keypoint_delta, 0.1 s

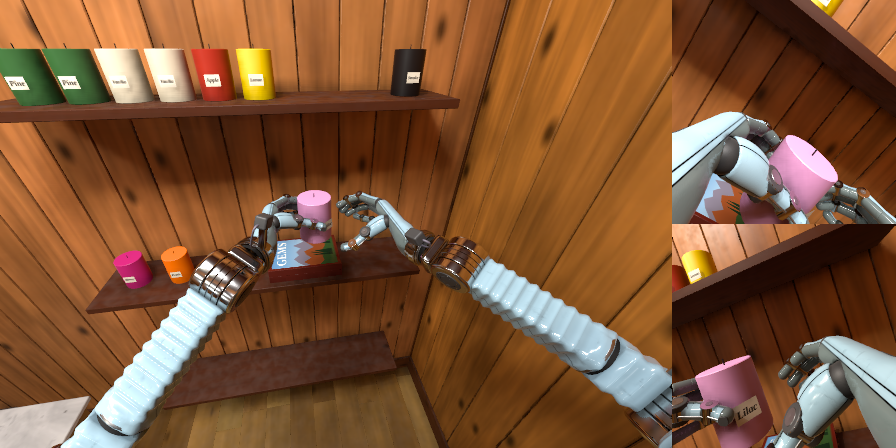R 21 318 482, -88 46 7, -5 -24 97, 101, tips 16 30 127, 25 148 127, 6 148 127, -11 149 122, -26 147 110. L -52 298 485, 89 26 39, 39 2 -92, 70, tips 16 -46 129, 24 -133 128, 6 -133 128, -11 -131 122, -28 -131 107. Head -9 33. Camera 1616, 0 55 84, 100 0 0

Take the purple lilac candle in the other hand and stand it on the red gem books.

R500519499500500505500502496t500500500i500500500m500500500r500500500l499503497 L500520499495498514506499487t500490500i499513500m500506500r500504501l500500500 E500499
